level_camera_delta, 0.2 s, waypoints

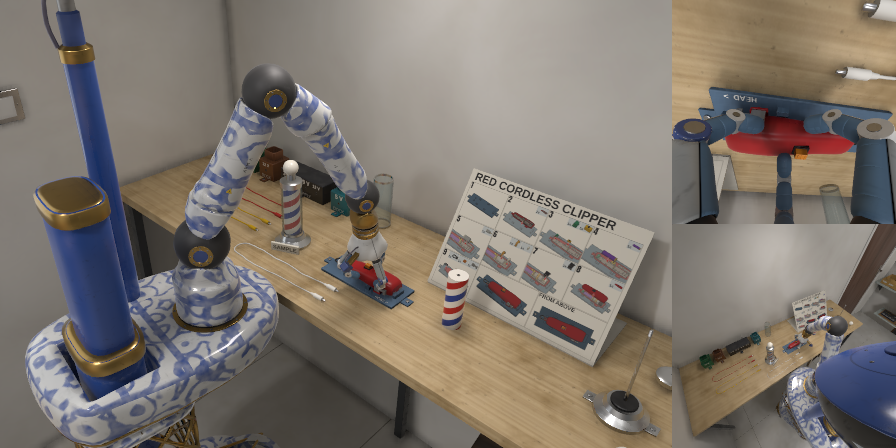R 95 836 1144, 12 98 18, -45 -11 89, 49, tips 0 -32 134, 28 16 134, -28 17 134. Base. Camera 872, 1 52 86, 100 -1 0

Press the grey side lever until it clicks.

R500507500500500501502t500499501i501500500m500500501 B500500500
